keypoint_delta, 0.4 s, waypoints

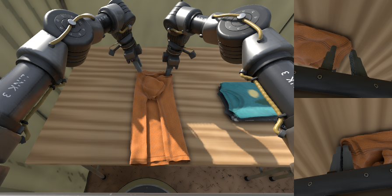R 109 491 548, -10 99 0, -1 0 -100, 3. L -39 465 563, 34 94 -4, 1 4 100, 32. Base. Head 0 52. Camera 1292, 0 79 61, 100 0 0

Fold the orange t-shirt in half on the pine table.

R499500500500499495500499504 L495518508510496500510496500 B500500500 E500499
